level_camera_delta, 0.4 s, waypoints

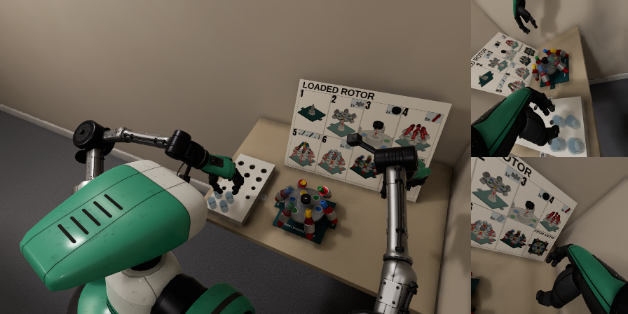R 321 659 463, 0 100 0, 76 0 65, 59, tips 15 10 124, 24 83 126, 6 84 125, -10 40 66, -21 39 59. L -119 744 551, -1 100 0, -100 -1 -2, 27, tips 16 -26 124, 23 -68 125, 6 -68 125, -9 -40 66, -21 -40 60. Base. Camera 806, -9 73 67, 99 12 0

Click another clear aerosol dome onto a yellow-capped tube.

R500501500500500500501t500500500i500500500m500500500r500500500l500500500 L500515500500500500500t500500500i500500500m500500500r500500500l500500500
